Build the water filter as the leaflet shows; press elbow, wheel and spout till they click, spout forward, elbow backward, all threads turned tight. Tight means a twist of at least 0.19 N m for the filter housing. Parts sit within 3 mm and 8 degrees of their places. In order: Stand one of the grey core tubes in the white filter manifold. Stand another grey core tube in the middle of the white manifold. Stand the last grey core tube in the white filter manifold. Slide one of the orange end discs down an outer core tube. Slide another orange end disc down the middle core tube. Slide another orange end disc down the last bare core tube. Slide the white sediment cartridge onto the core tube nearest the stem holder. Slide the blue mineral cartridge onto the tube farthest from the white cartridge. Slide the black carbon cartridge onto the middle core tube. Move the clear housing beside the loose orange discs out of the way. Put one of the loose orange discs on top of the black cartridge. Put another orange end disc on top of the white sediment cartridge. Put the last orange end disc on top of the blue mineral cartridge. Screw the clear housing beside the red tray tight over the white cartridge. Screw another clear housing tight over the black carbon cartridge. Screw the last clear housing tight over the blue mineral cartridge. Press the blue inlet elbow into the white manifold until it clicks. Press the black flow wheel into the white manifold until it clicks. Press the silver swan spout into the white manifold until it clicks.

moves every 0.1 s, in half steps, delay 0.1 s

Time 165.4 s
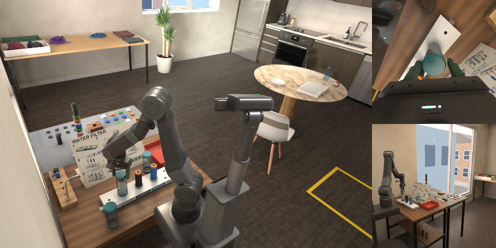C534 R434744473500600500401500512069e483612444

R503500501501488502500
R503500501500538500500
R503500501500580500500
R503500501500604500500
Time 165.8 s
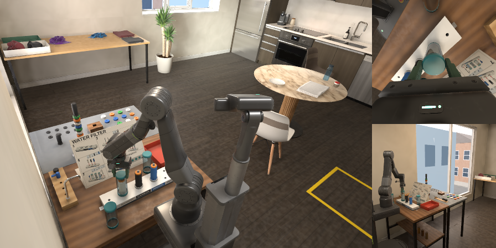C534 R434744472500600500401500515057e483612444

R503500501500614500500
R503500501498618501500
R503500501498618501500
R503500501500616500500
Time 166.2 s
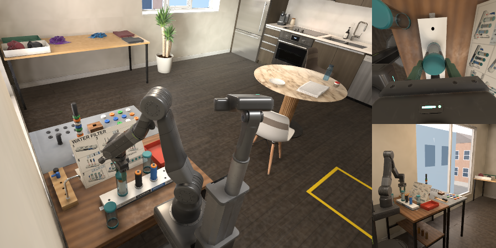C534 R434744473500600500446500584057e483612444

R503500501500616500500
R503500501500618500500
R503500501500618500500
R503500501500616500500
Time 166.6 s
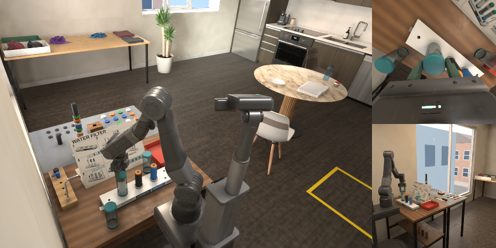C534 R434744473500600500530500595057e483612444

R503500501498616501500
R503500501498616501500
R503500501498616501500
R503500501498618501500
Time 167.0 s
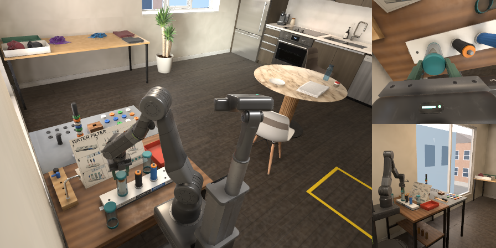C534 R434744473500600500592500539057e483612444

R503500501499618503500
R503500501501616502500
R503500501501616502500
R503500501501618502500
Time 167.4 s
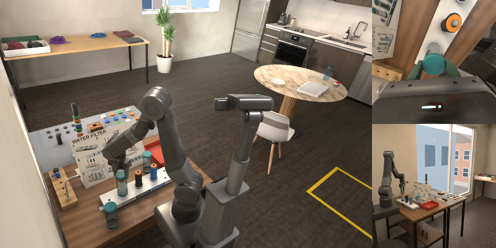C534 R434744473500600500589500454057e483612444

R503500501501618502500
R503500501501612502512
R503500501501592502500
R503500501501568502500
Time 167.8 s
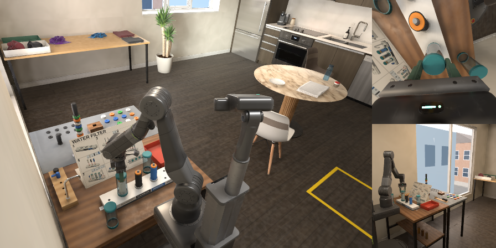C534 R434744473500600500525500403057e483612444

R503500501501536502500
hold
hold
R500498500500500500500
hold
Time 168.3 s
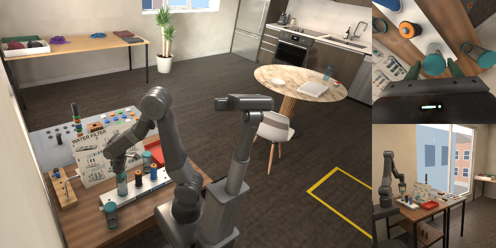C534 R434745473500600500502500400069e483612444

hold
hold
R502500499500476500500
R502500499500448500500
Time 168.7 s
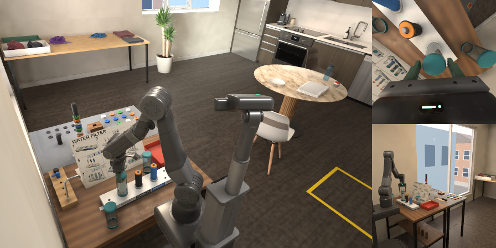C534 R434744473500600500504500400069e483612444

R502498499500418500500
R503498501500396500500
R501498502500386500500
R500500500500384500500
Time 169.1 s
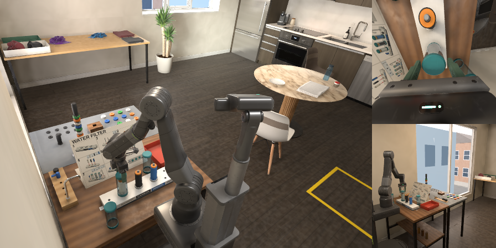C534 R434744473500600500564500423069e483612444

R502500499500382500500
R503500501500382500500
R503498501500384500500
R502498499500384500500
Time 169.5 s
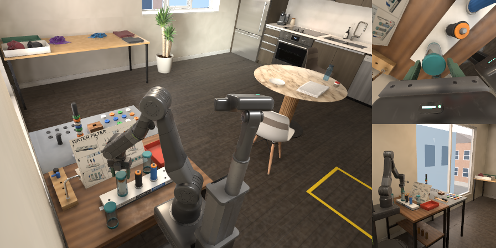C534 R434745473500600500600500500069e483612444

R502498499500384500500
R502500499500384500500
R503500501500382500500
R503500501500382500500
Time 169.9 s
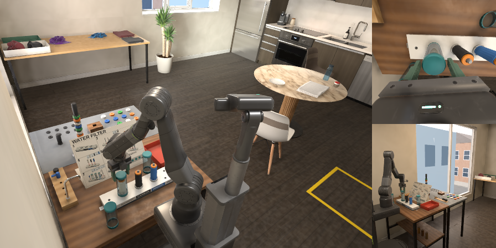C534 R434744472500600500564500577069e483612444

R500498500500384500500
R500498500500384500500
R502500499500384500500
R503500501500384500500
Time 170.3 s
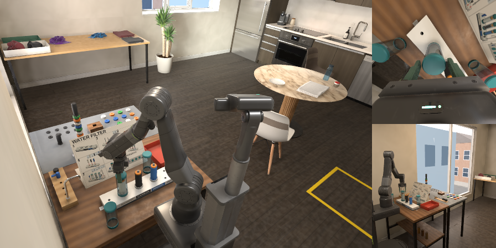C534 R434744473500600500483500598069e483612444

R503500501500384500500
R503498501501382502500
R502498499501382502500
R502498499500388500478
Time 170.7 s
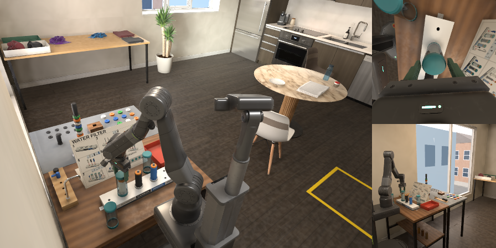C534 R434744473500600500413500550069e483612444

R500500500500408500500
R501500502500438500500
R503500501500488500500
R502498499500538500500
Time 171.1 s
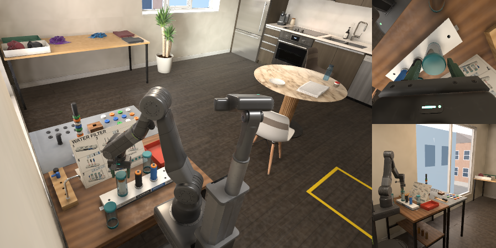C534 R434745473500600500400500494058e483612444

R502500499500580500500
R502500499500604500500
R502500499500614500500
R502500499500616500500
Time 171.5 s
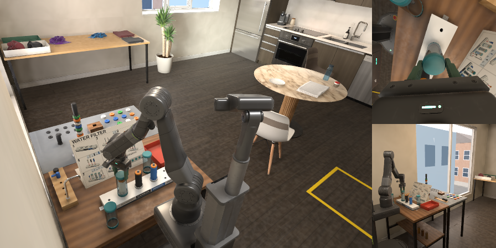C534 R434745473500600500415500553057e483612444

R502500499500618500500
R502500499500618500500
R502500499500616500500
R502500499500616500500
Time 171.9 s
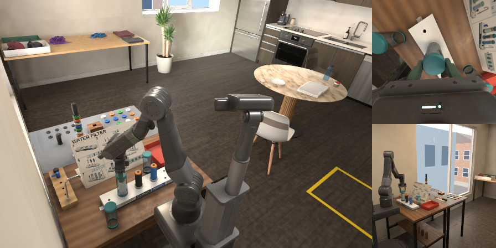C534 R434745473500600500487500599057e483612444

R501500502500616500500
R501500502500618500500
R501500502500618500500
R501500502500616500500
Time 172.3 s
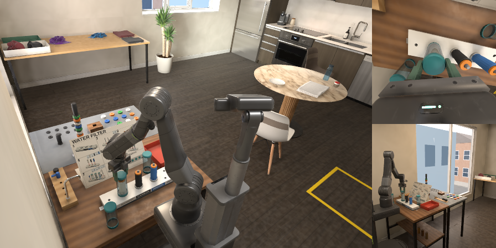C534 R434745472500600500568500574057e482613444

R503500501500616500500
R503500501500616500500
R503500501500618500500
R503500501500618500500
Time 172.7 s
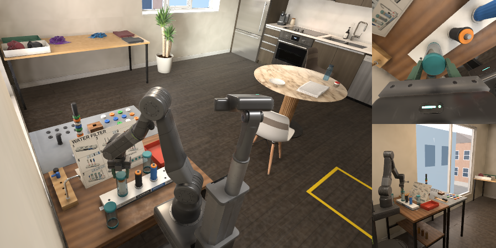C534 R434745472500600500600500496057e482613444

R503500501500616500500
R503500501500616500500
R503500501500618500500
R503500501501614502512
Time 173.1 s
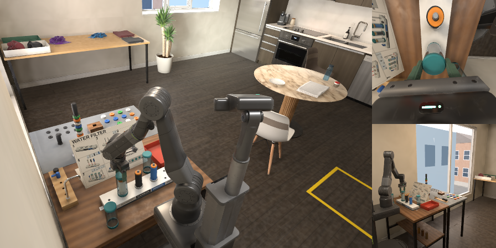C534 R434745472500600500561500421057e482613444

R503498501501592502500
R503498501500562500500
R503498501500512500500
R503498501501462502500
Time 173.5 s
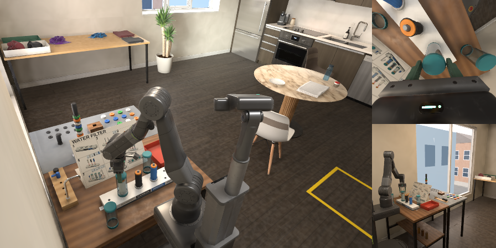C534 R434745473500600500508500400069e482613444

R503500501501420502500
R502500499500394500500
R502500499500382500500
R502498499500380500500
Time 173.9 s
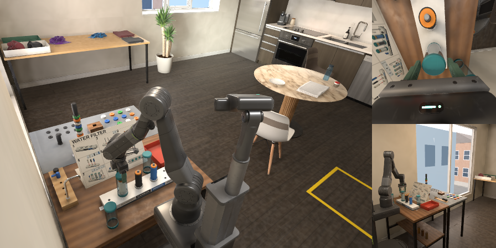C534 R434745473500600500565500424069e482613444

R503498501500382500500
R501498502500382500500
R500500500500382500500
R502500499500382500500
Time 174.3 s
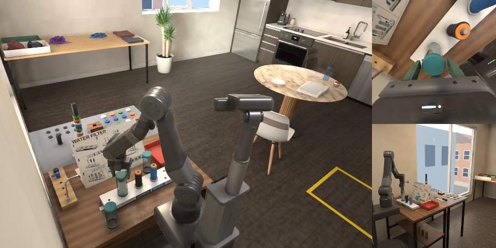C534 R434745473500600500600500503069e482613444

R502500499500382500500
R503498501500382500500
R501498502501382502500
R500498500501382502500
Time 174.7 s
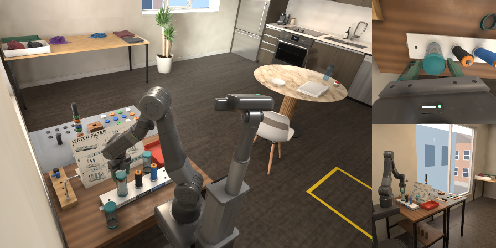C534 R434745473500600500562500579069e482613444

R502500499502380499500
R502500499502380499500
R503500501500382500500
R503498501500382500500
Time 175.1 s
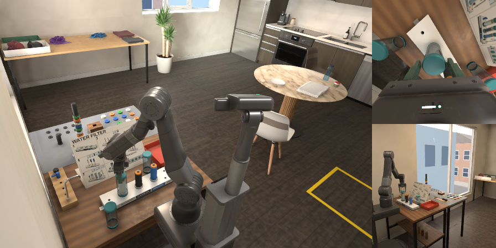C534 R434745472500600500477500597069e482613444

R503498501500382500500
R502498499500382500500
R502500499500382500500
R500500500500382500500
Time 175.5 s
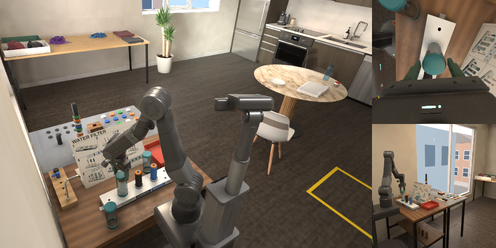C534 R434745473500600500410500544069e482613444

R500500500501382502500
R503498501501382502500
R503498501500380500500
R503498501500384500478
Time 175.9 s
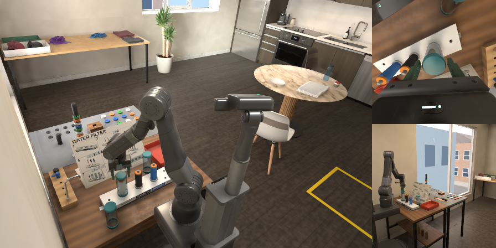C534 R434745473500600500409500459069e482613444

R502500499500406500500
R502500499500434500500
R502500499500464500500
hold
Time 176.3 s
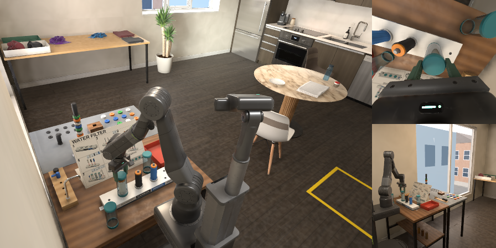C534 R434745472500600500450500413057e482613444

hold
hold
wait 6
R502498499501522502500
R502500499501548502500
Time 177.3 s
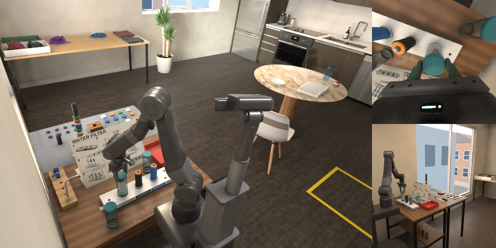C534 R434745472500600500452500412057e482613444

R503500501500574500500
R503500501500594500500
R503500501500604500500
R503500501500608500500
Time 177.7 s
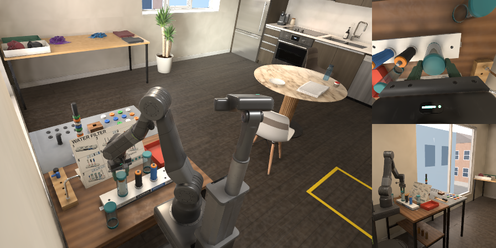C534 R434745472500600500415500448057e482613444

R503500501500608500500
R503500501500608500500
R504500500500606500500
R504500500500606500500
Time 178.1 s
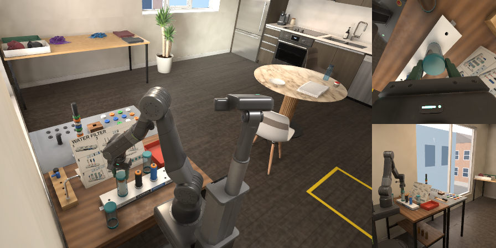C534 R434745472500600500403500525057e482613444

R504500500500608500500
R504500500500608500500
R504500500500606500500
R504500500500606500500
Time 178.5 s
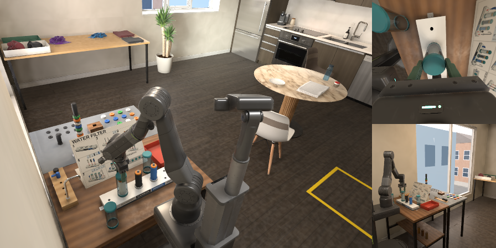C534 R434745472500600500450500587057e482613444

R504500500500608500500
R504500500501608502500
R504500500501606502500
R504500500500602500500
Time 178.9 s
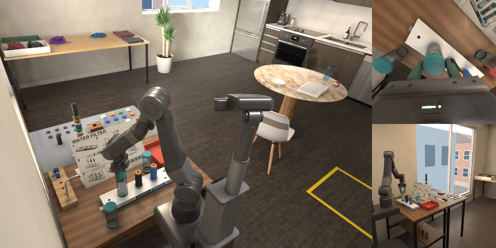C534 R434745473500600500528500596057e482613444

R504500498500584500500
R504500498500564500500
R504498498500554500500
R504498498500552500500
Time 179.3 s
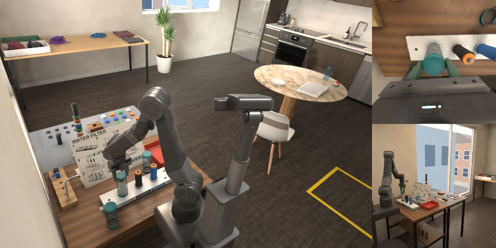C534 R434746473500600500579500561057e482613444

R504498498500550500500
R504498498498552501500
R504498498498552501500
R504498498500552500500
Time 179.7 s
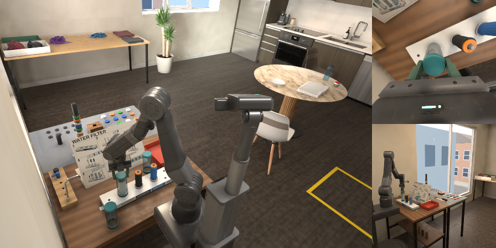C534 R434746473500600500596500527057e482613444

R504498498498554501500
R503498501500490500500
hold
hold
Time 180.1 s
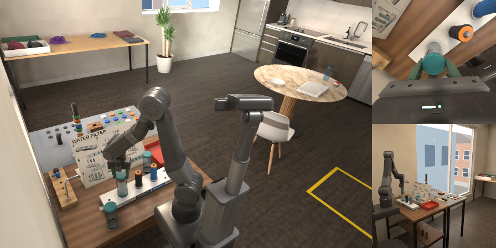C534 R434746472500600500600500509057e482613444

hold
hold
R502500504502530499500
R502500504502558499500
R502498504502546499500
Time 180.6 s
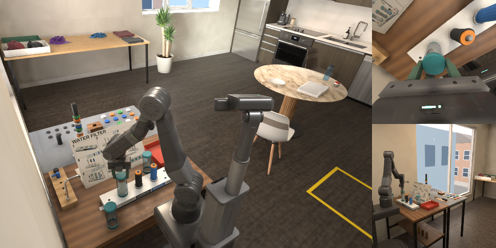C534 R434746472500600500600500506057e482613444

hold
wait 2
R503498501500506500516
hold
hold
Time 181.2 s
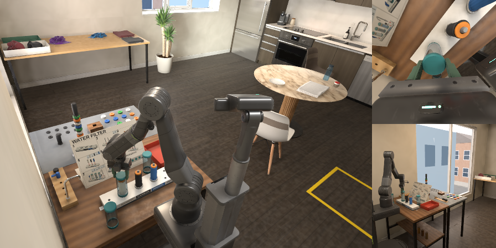C534 R434746472500600501599500488056e482613444

hold
hold
hold
R503490501
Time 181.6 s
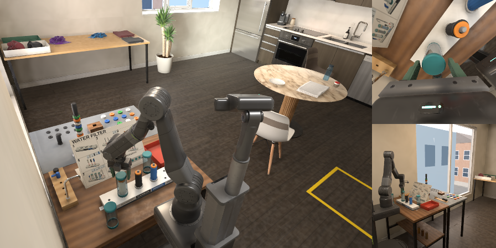C534 R434745473500600501599500486072e482613444

R503474501
R502456499
R502444499
R498450474500482500504
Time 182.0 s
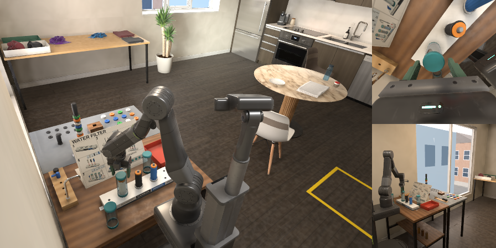C534 R434740473500600501599500486072e486611443

R493468429500450500500
R491486395500430500506
R490498384500422500500
R490510384500422500503
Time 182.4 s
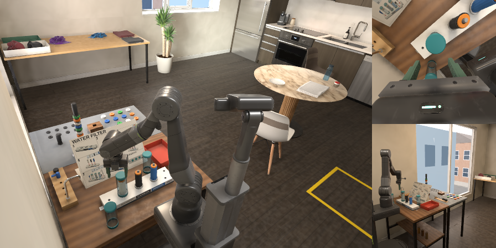C534 R433733459500600501599500517077e494608437

R489518386499424498500
R492532405497434499500
R495548433497452499500
R497550463498474501500
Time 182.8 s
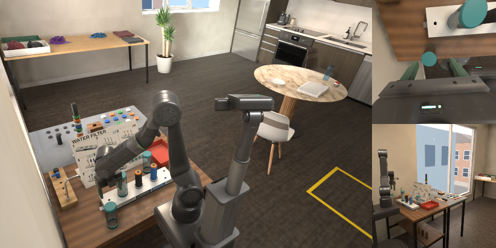C534 R430737436500600501575499566080e492609429

R500538487498490501500
R502522499
R501510502
R501504502
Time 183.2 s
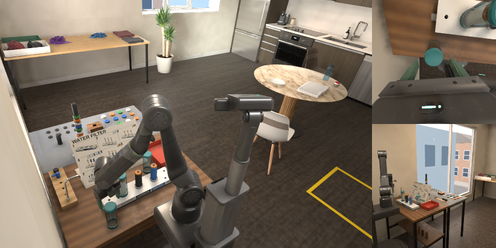C534 R430745431500600501567500574080e484612426

hold
R503500501
hold
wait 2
R501510502
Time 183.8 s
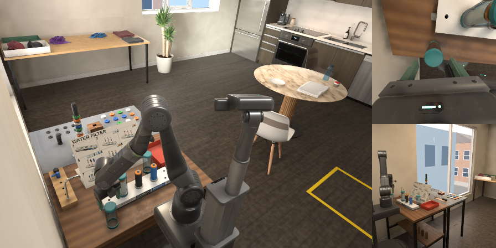C534 R430746431500600501567500574080e484612426

R501522502500500500495
R498534501
R500540500500500500492
R501534502
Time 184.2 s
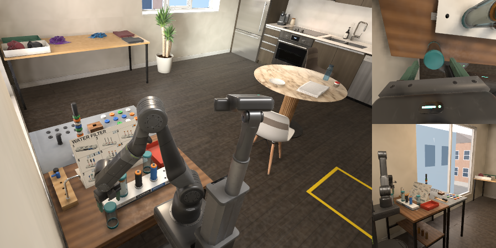C534 R429750431500600501567500574080e479614425

R501520502
R501508502
R503502501
hold
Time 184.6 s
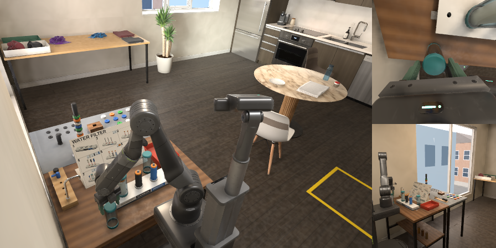C534 R429755431500600501567500574072e474616424

R503500501500500500472
hold
hold
hold
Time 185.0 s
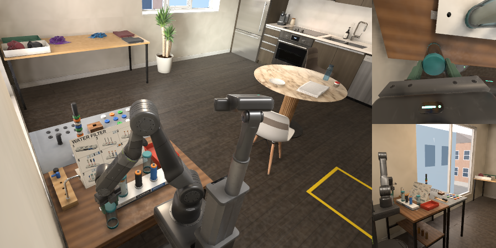C534 R429755431500600501567500574057e474616424

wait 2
R500484500
R504462503500498500500
R513434512500490500500
R526412525500480500500
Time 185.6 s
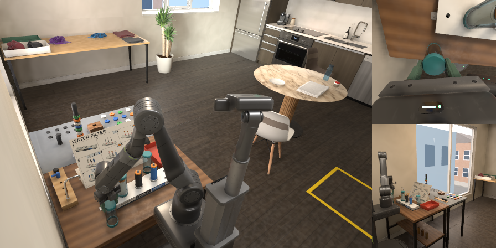C534 R430750432500600501566499575057e478614425

R540406540498468501500
R553414552500458500500
R561426559502450499500
R563434562502446499500
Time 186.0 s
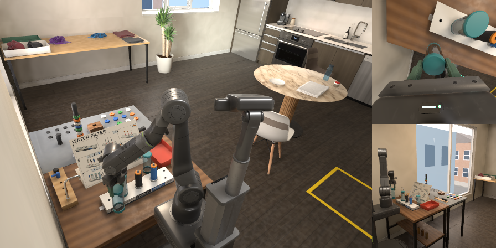C534 R439731441499600500544500590057e500607432

R559438569499444498500
R553442574501444497500
R539444581502442499500
R526442586502442499500
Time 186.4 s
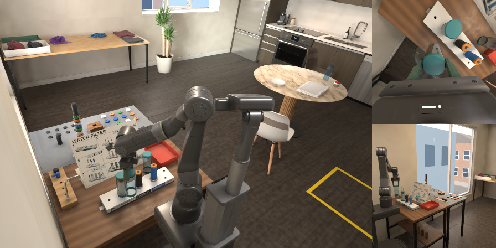C534 R451718455500600500504500600057e521605435

R513444592502442499500
R505448594502444499500
R501458591502446499500
R501472587502448499500
